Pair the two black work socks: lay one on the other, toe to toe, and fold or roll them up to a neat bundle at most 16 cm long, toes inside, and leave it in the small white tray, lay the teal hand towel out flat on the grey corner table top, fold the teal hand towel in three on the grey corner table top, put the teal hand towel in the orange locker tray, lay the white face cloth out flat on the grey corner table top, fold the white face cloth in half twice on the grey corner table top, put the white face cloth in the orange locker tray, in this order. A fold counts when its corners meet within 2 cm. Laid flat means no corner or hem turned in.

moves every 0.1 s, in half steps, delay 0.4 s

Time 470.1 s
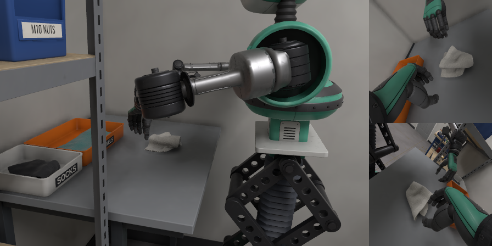C517 R490588569498600494467493406040t515519624i521574625m504574625r487575622l472576609e578534600 L470594516503600508535506407040t515481624i521425626m504425625r488425621l472423609e489534406

R500502508 L509514516498460496500
R500502510 L511520519498462496500
R500502510 L513530521500462498500
R500502510 L513536521502460498500
R499504512 L513540519502460498500
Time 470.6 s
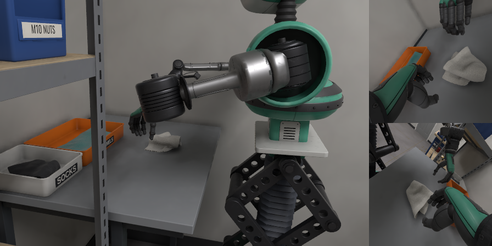C517 R490588571498600494467493406040t515519624i521574625m504574625r487575622l472576609e578534600 L472597520505600507565502424040t515481624i521425626m504425625r488425621l472423609e489537413

R499504512 L513542519502462498500
R499504512 L513540521502464500500e516528545
R500504510 L513538523502470500500e516522545
R500504510 L509530526502482500500
R500504508 L509524526
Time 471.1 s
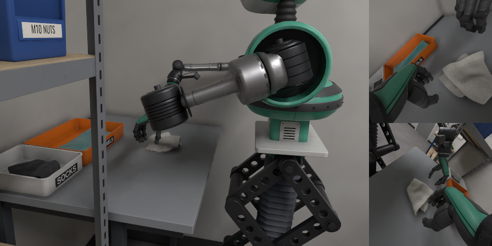C517 R490589574498600494467493406040t515519624i521574625m504574625r487575622l472576609e577534600 L475605526506599509589499454040t515481624i521425626m504425625r488425621l472423609e492547425

R500502506 L507522524
L505522518
L504514510
hold
Lm501500501
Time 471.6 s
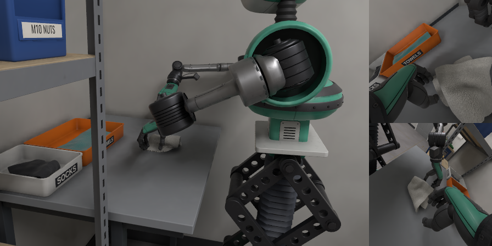C517 R490590577498600493467493406040t515519624i521574625m504574625r487575622l472576609e577535600 L477613532504599512596499470040t515481624i521425626m504425625r488425621l472423609e495552434

R498500502
L500504500
L500490500
L502476504m500499500
L503478514m500499500
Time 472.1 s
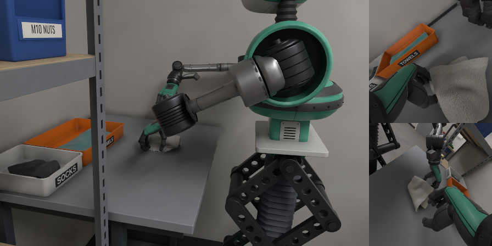C517 R490590577498600494467493406040t515519624i521574625m504574625r487575622l472576609e577535600 L478615534504599512596500470040t515481624i521426626m504426625r488425621l472423609e496552436

L505494520
L505516516
L504528508
L502522502
hold
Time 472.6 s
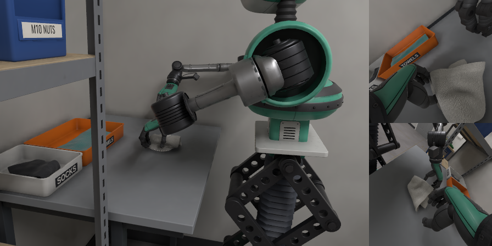C517 R489590577498600494467493406040t515519624i521574625m504574625r487575622l472576609e577535600 L478612536504599512595500470040t515481624i521426626m504425625r488425621l472423609e496552438

L500508498m499500500
hold
Lt500497500i500504499m500502500r500502500l500504500
Lt500495500i500506500m500504501r500505500l500506500
Li500505500l500506500
Lt500495500i500504500m500504500r500505500l500505500
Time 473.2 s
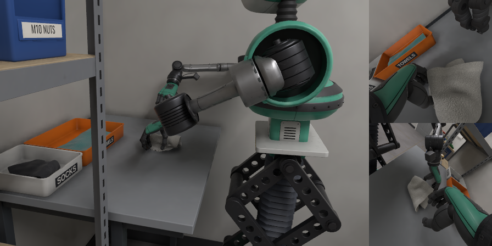C517 R490590577497600494467493406040t515519624i521574625m504574625r487575622l472576609e577535600 L479615538504599512595500470040t515481624i521426626m504426625r488425621l472423609e497553439

Lt500496500i500505500m500505500r500505500l500505500
Lt499495500i500505500m500505500r500505500l500505500
Li500505500m500505500r500505500l500505500
Lt500495500i500506500m500505500r500505500l500505500
Lt500494500i500506500m500504500r500505500l500505500
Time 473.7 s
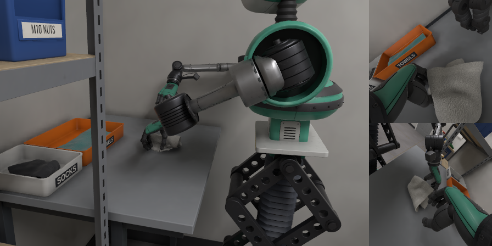C517 R490590577498600494467493406040t515519624i521574625m504574625r487575622l472576609e577535600 L479615538504599512595500470031t516477624i521431625m504431625r488431621l472431609e497553439

Lt500494500i500506500m500504501r500505500l500505500
Lt500494500i500506500m500504501r500505500l500505500
Lt499493500i500506500m500505500r500505500l500505500
Lt499493500i500507500m500505500r500505500l500505500
Lt499493499i500507499m500505500r500505500l500505500
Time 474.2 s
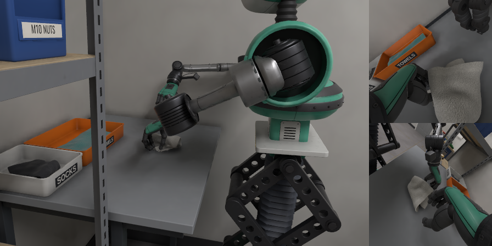C517 R490590577497600494467493406040t515519624i521574625m504574625r487575622l472576609e577535600 L479615538504599512595500470016t516472625i521440626m504440625r488440621l472440609e497553439

Lt500492499i500508498m500505500r500505500l500505500
Lt500496499m500505500r500505500l501504500
Lt500497499m500505500r500505500
Lt501489497i499506498m500502499
Lt502475491i498513495m500505497l500501500
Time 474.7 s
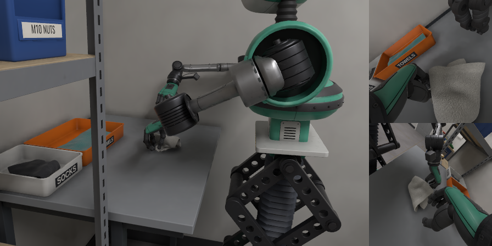C517 R490590577497600494467493406040t515519624i521574625m504574625r487575622l472576609e577535600 L479615538504599512595500470003t515466625i521448626m504447626r488448622l472448609e497553439

Lt504462483i497520491m501508495
Lt505459479i497522489m501510494
Lt505459479i497522489
Lm501511494
hold
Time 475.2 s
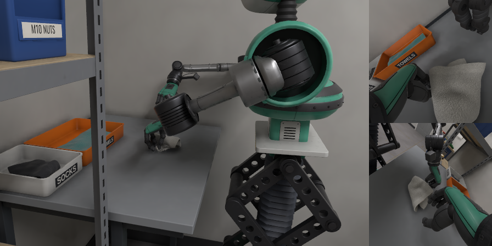C517 R490590577497600494467493406040t515519624i521574625m504574625r487575622l472576609e577535600 L479615538504599512595500470001t515465625i521450626m504449626r488453622l473451609e497553439

hold
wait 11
L494492492e492490494
L489478481e487484483
L481470471e483482471
L478470461
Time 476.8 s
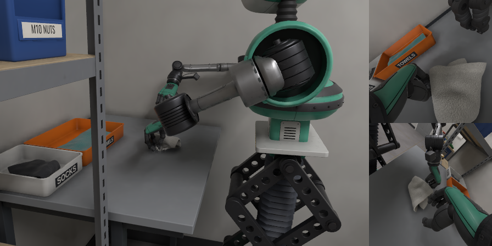C517 R490590577497600494467493406040t515519624i521574625m504574625r487575622l472576609e577535600 L479615538504599512595500470000t516463625i522448626m506449626r488453622l473451609e497553439

L474472453
L472476449
L472480447
L472482451
L481488467
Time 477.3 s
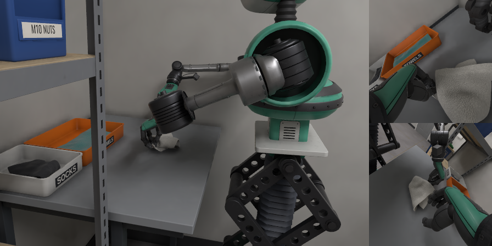C517 R489590577498600494467493406040t515519624i521574625m504574625r487575622l472576609e577535600 L475609531504599512595500470000t516463625i522448626m506449626r488453622l473451609e494550433

hold
hold
hold
hold
hold
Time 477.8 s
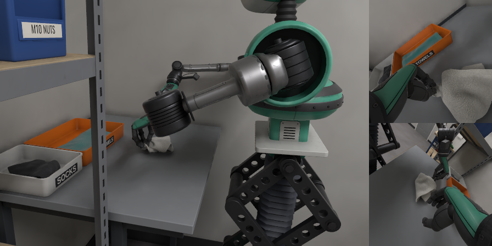C517 R489590577498600494467493406040t515519624i521574625m504574625r487575622l472576609e577535600 L469605520504599512595500470000t516463625i522448626m506449626r488453622l473451609e492547421

hold
R502500500 L502472500e492482502
L504444502
R504500502 L506428502
L508430502
R504500500498500502500 L508426500498502502500
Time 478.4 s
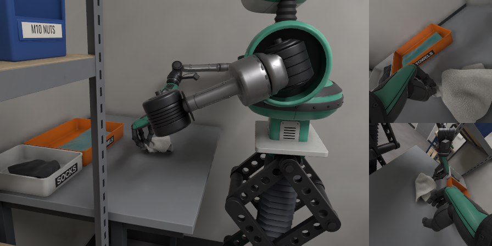C517 R489590577498600494467493406040t515519624i521574625m504574625r487575622l472576609e577535600 L469604520504599512595499470000t516463625i522448626m506449626r488453622l473451609e492546421

R504502500494500502500 L508420500500506502500e488464499
R506504500488500503500 L512414497500510504500e486458493
R508506498484500505500 L514408495500514506500e488456489
R510510498482500505500 L516406493498518506500e491458488
R510510498482500507500 L516402493500518506500e491456486
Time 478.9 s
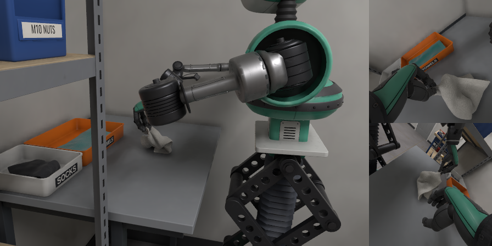C517 R490590577497600493467492406040t515519624i521574625m504574625r487575622l472576609e577534600 L471587521503599511595500469000t516463625i522448626m506449626r488453622l473451609e489541421

R508512498482500507500 L514404491500518506500
R508510496482500507500 L515404487500518506500
R508508494480500507500e502502500 L515404483502520506500
R510512492476500507500 L513406479504522506500
R510512492476500509500 L511408474504522506500
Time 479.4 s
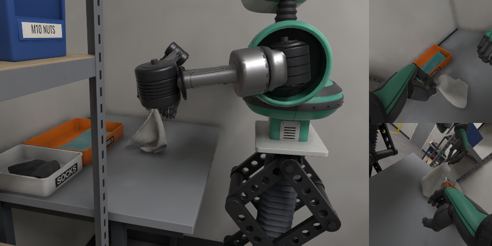C517 R492592577492597478468477408040t515519624i521574625m504574625r487575622l472577609e580535600 L474564519499599511590505457000t516463625i522448626m506449626r488453622l473451609e487530418

R510514490476500509500 L511414474504520506500
R506508494 L507444484504514504500
R502502496494500502500 L504478494
L500498500
R500500500
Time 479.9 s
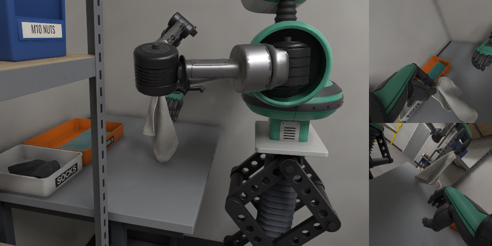C517 R494595574485590458471455415040t515519624i521574625m504574625r487575622l472577609e581538599 L477538514495599514580513441000t516463625i522448626m506449626r488453622l473451609e486520411

hold
hold
hold
hold
hold
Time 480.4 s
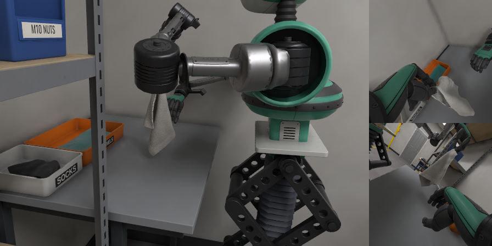C517 R494595574484588456471453417040t515519624i521574625m504574625r487575622l472577609e581539599 L478535513495599516578514439000t516463625i522448626m506449626r488453622l473451609e486519410

hold
hold
hold
hold
hold
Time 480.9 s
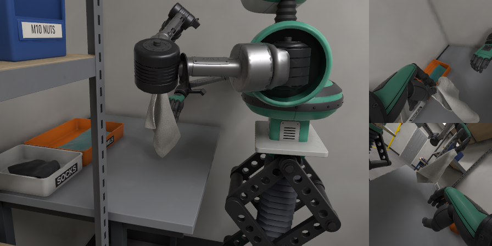C517 R494595574484588456471453417040t515519624i521574625m504574625r487575622l472577609e581539599 L478535513495599516578513439000t516463625i522448626m506449626r488453622l473451609e486519410

hold
hold
hold
hold
hold
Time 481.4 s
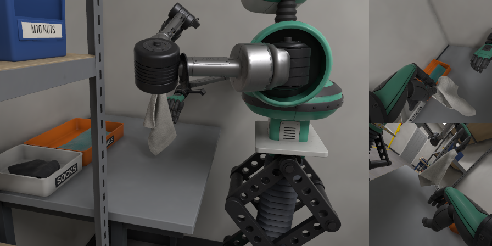C517 R494595574484588456471453417040t515519624i521574625m504574625r487575622l472577609e581539599 L478535513495599516578514439000t516463625i522448626m506449626r488453622l473451609e486519410

hold
hold
hold
hold
hold
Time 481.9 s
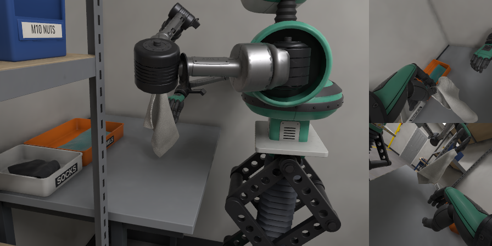C517 R494595574484588456471453417040t515519624i521574625m504574625r487575622l472577609e581539599 L478535513495599516578514439000t516463625i522448626m506449626r488453622l473451609e486519410

hold
hold
hold
hold
hold
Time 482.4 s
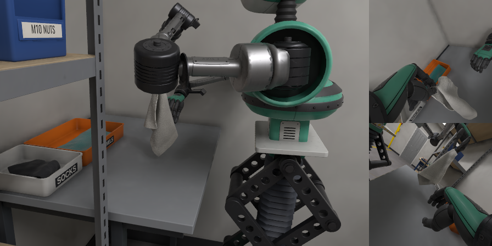C517 R494595574484588456471453417040t515519624i521574625m504574625r487575622l472577609e581539599 L478535513495599516578514439000t516463625i522448626m506449626r488453622l473451609e486519410

hold
hold
hold
hold
hold
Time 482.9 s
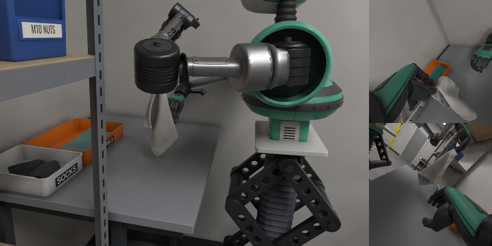C517 R494595574484588456471453417040t515519624i521574625m504574625r487575622l472577609e581539599 L478535513495599516578514439000t516463625i522448626m506449626r488453622l473451609e486519410

hold
hold
hold
hold
hold
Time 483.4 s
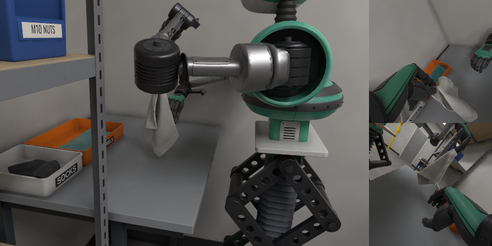C517 R494595574484588456471453417040t515519624i521574625m504574625r487575622l472577609e581539599 L478535513495599516578514439000t516463625i522448626m506449626r488453622l473451609e486519410

hold
hold
hold
hold
hold
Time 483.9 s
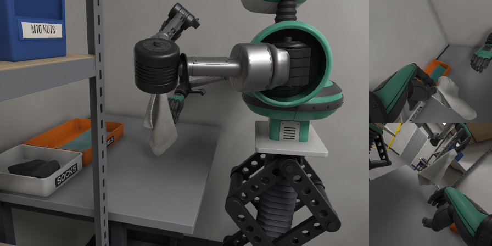C517 R494595574484588456471453417040t515519624i521574625m504574625r487575622l472577609e581539599 L478535513495599516578514439000t516463625i522448626m506449626r488453622l473451609e486519410

hold
hold
hold
hold
hold
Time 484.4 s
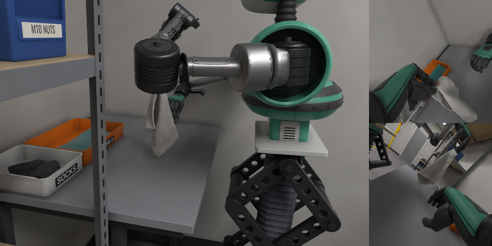C517 R494595574484588456471453417040t515519624i521574625m504574625r487575622l472577609e581539599 L478535513495599516578514439000t516463625i522448626m506449626r488453622l473451609e486519410

hold
hold
hold
hold
hold
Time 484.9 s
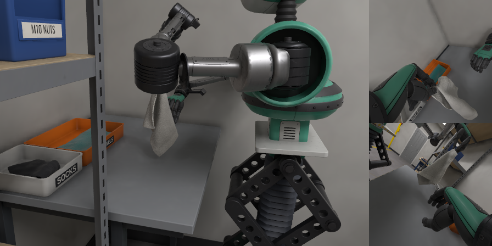C517 R494595574484588456471453417040t515519624i521574625m504574625r487575622l472577609e581539599 L478535513495599516578514439000t516463625i522448626m506449626r488453622l473451609e486519410

hold
hold
hold
hold
hold
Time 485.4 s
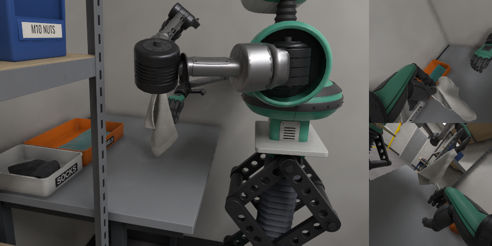C517 R494595574484588456471453417040t515519624i521574625m504574625r487575622l472577609e581539599 L478535513495599516578514439000t516463625i522448626m506449626r488453622l473451609e486519410

hold
hold
hold
hold
hold
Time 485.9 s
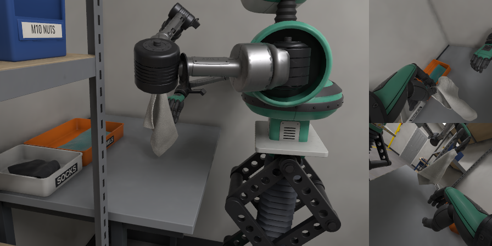C517 R494595574484588456471453417040t515519624i521574625m504574625r487575622l472577609e581539599 L478535513495599516578514439000t516463625i522448626m506449626r488453622l473451609e486519410

hold
hold
hold
hold
hold
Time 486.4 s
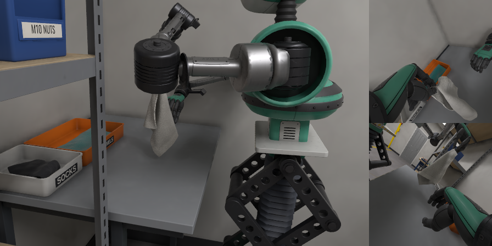C517 R494595574484588456471453417040t515519624i521574625m504574625r487575622l472577609e581539599 L478535513495599516578514439000t516463625i522448626m506449626r488453622l473451609e486519410

hold
hold
hold
hold
hold
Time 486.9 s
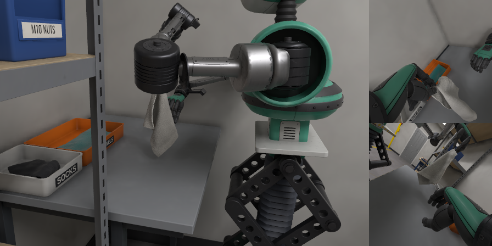C517 R494595574484588456471453417040t515519624i521574625m504574625r487575622l472577609e581539599 L478535513495599516578514439000t516463625i522448626m506449626r488453622l473451609e486519410

hold
hold
hold
hold
hold
hold
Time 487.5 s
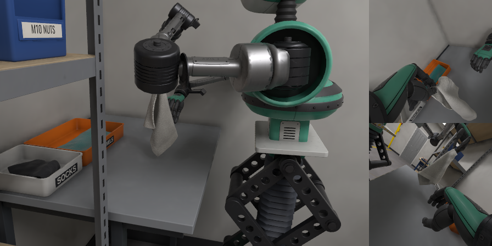C517 R494595574484588456471453417040t515519624i521574625m504574625r487575622l472577609e581539599 L478535513495599516578514439000t516463625i522448626m506449626r488453622l473451609e486519410

hold
hold
hold
hold
hold
